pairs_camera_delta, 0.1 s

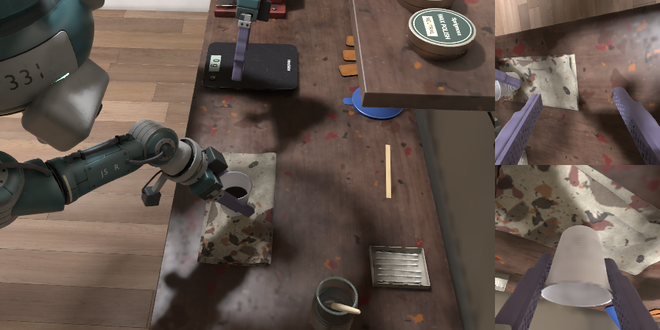R -13 55 908, 54 38 75, -35 -71 61, 57. L -17 -186 997, -16 91 38, 5 -37 93, 80. Camera 790, -1 -65 -76

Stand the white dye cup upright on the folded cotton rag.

R: position x=+5 y=-2 z=+24 rotation rx=+0.4 ry=-0.4 rz=-0.7 grip=-2 | L: position x=+0 y=+0 z=+0
